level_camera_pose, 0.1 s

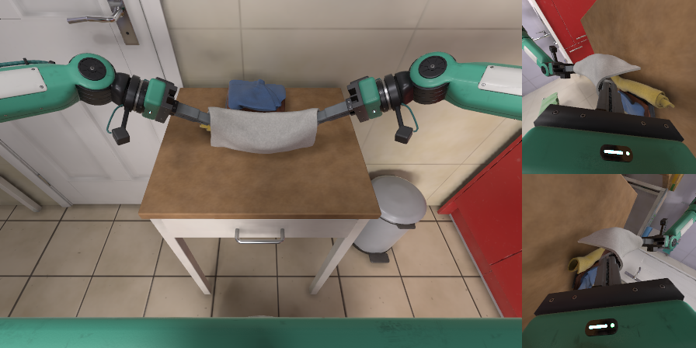R 127 362 435, -86 50 9, -47 -73 -49, 2. L -122 364 434, 86 50 9, -47 73 50, 2. Base. Head 0 52. Camera 1297, 0 79 61, 100 0 0
R532591359414550509453427451002 L469591359586550509453573550002 B500500500 E500500

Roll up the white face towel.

R532591359414550508453427451000 L469591358586550508453573549000
